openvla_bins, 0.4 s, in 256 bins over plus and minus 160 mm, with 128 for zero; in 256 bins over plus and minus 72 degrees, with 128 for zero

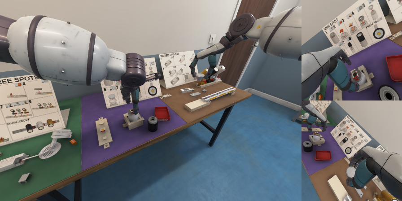R 284 -148 623, 1 83 55, -82 -32 48, 41, tips 21 27 153, 33 89 154, 9 89 154. L -100 27 569, 0 83 56, 52 47 -71, 50, tips 21 -10 153, 21 -105 155, 8 -54 93. Base. Camera 1260, 0 -83 -56

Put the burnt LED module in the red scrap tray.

128 128 128 128 128 128 57 129 129 128 128 128 128 128 128 128 128 130 129 128 129 128 93 129 124 125 129 134 122 128 128 128 128 128 128
